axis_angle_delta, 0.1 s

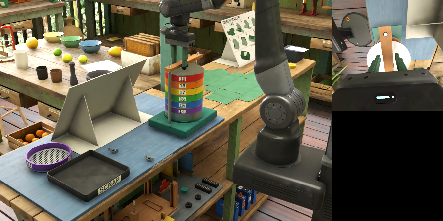R 513 -98 295, 0 0 -100, 100 -7 0, 41. Camera -261 1218 796, 49 -77 -42, -84 -54 0

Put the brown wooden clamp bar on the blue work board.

position: 0.0 0.0 0.0; rotation: -0.11 -0.99 -0.03 0.1; gripper: 0.3
